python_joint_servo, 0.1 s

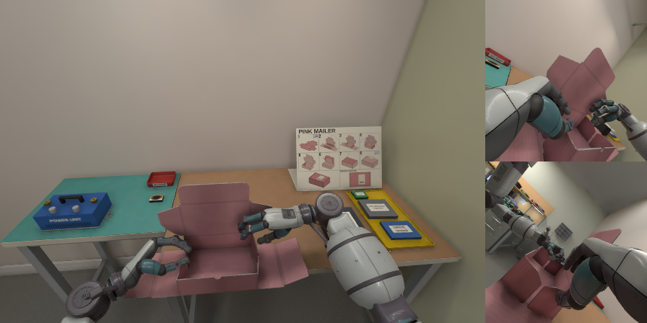R joints 52 17 -28 84 102 -81 -83, 661 55 101, -2 65 -76, -29 73 62, 56, tips 22 21 153, 29 96 154, 6 99 154. L joints 8 12 20 108 99 -55 -8, 567 256 84, 25 -95 -21, -94 -19 -27, 14, tips 26 -46 151, 30 -76 154, 8 -84 155. Torso joints 497. Base. Head 9 32. Camera 192 14 686, 83 14 -53, 16 -99 0
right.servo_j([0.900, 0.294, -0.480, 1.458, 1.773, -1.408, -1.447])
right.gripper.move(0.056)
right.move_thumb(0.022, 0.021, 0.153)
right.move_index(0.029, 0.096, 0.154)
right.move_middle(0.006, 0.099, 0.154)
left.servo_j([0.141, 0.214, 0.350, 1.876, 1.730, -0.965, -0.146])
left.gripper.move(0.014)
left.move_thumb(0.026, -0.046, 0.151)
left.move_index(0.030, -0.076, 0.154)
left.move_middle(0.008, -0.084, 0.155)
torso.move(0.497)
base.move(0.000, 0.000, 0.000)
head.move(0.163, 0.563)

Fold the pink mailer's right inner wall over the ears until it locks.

right.servo_j([0.898, 0.308, -0.529, 1.529, 1.652, -1.348, -1.427])
right.gripper.move(0.053)
right.move_thumb(0.021, 0.022, 0.153)
right.move_index(0.029, 0.093, 0.154)
right.move_middle(0.006, 0.095, 0.154)
left.servo_j([0.140, 0.214, 0.346, 1.865, 1.726, -0.966, -0.134])
left.gripper.move(0.016)
left.move_thumb(0.022, -0.041, 0.152)
left.move_index(0.030, -0.077, 0.154)
left.move_middle(0.006, -0.079, 0.154)
torso.move(0.496)
